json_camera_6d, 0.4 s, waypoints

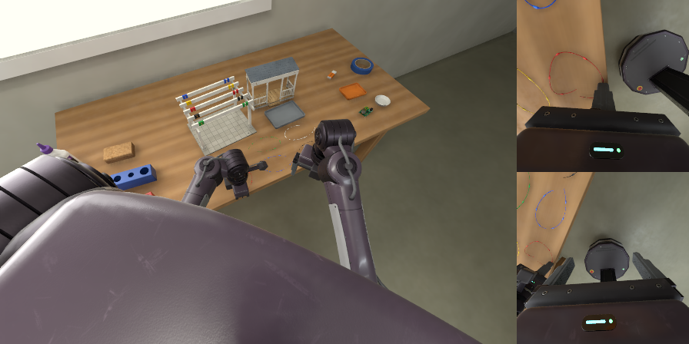R 165 20 641, 0 48 88, 90 39 -21, 110. L -66 74 784, 0 47 88, 27 85 -46, 0. Camera 1537, 0 -48 -88
{"right": {"position": [0.165, 0.020, 0.641], "rotation": [0.441, -0.787, 0.431, 0.897, 0.387, -0.212], "gripper": 0.110}, "left": {"position": [-0.066, 0.074, 0.784], "rotation": [0.964, -0.237, 0.123, 0.267, 0.849, -0.456], "gripper": 0.000}}

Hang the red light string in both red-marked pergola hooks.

{"right": {"position": [0.165, 0.021, 0.640], "rotation": [0.441, -0.788, 0.430, 0.897, 0.388, -0.211], "gripper": 0.110}, "left": {"position": [-0.073, 0.029, 0.728], "rotation": [0.798, -0.599, 0.059, 0.589, 0.757, -0.283], "gripper": 0.000}}
